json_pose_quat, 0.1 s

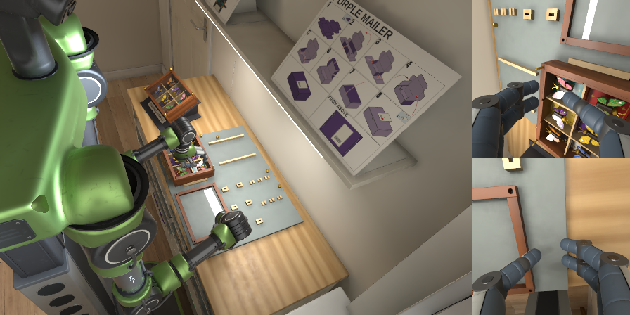R 413 -64 863, -1 0 -100, 0 -100 0, 24, tips 0 -21 146, 12 20 147, -12 20 147. L 441 278 933, 57 9 -82, -82 -1 -57, 29, tips 0 24 145, 12 -24 147, -12 -22 147. Base. Camera 108 -543 1982, 36 56 -75, 90 -42 11
{"right": {"position": [0.413, -0.064, 0.863], "rotation": [0.001, 1.000, 0.000, -0.003], "gripper": 0.024, "thumb": [0.000, -0.021, 0.146], "index": [0.012, 0.020, 0.147], "middle": [-0.012, 0.020, 0.147]}, "left": {"position": [0.441, 0.278, 0.933], "rotation": [0.239, -0.687, 0.661, -0.183], "gripper": 0.029, "thumb": [0.000, 0.024, 0.145], "index": [0.012, -0.024, 0.147], "middle": [-0.012, -0.022, 0.147]}, "base": [0.000, 0.000, 0.000]}

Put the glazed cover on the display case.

{"right": {"position": [0.413, -0.064, 0.862], "rotation": [-0.001, 1.000, -0.001, -0.002]}, "left": {"position": [0.437, 0.259, 0.931], "rotation": [0.192, -0.810, 0.512, -0.213], "gripper": 0.023, "thumb": [0.000, 0.021, 0.144], "index": [0.012, -0.022, 0.146], "middle": [-0.012, -0.020, 0.146]}}
